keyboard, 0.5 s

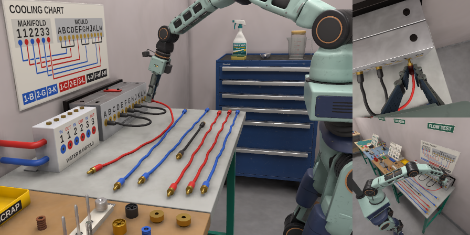R -123 322 1453, -32 94 10, 28 -1 96, 16. Base. Camera 398, -1 28 96, 100 3 0

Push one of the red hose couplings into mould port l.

> a4 w1 x16
